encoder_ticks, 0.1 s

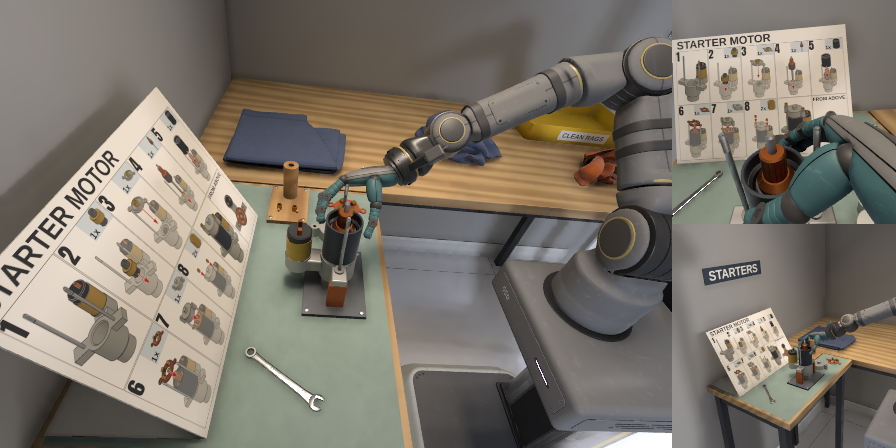R joints 96 48 85 121 -5 11 9, 515 -43 147, 27 71 -65, 94 -35 1, 65, tips 13 0 104, 20 77 106, 5 77 105. Torso joints 522. Base. Camera 577 357 516, -9 -73 -68, -99 1 12
3141,2589,3011,3429,1995,2169,2152,65,13,0,104,20,77,106,5,77,105,522,0,0,2048

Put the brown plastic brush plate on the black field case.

3182,2586,3043,3412,1999,2216,2151,63,12,2,104,20,77,105,5,77,105,522,0,0,2048
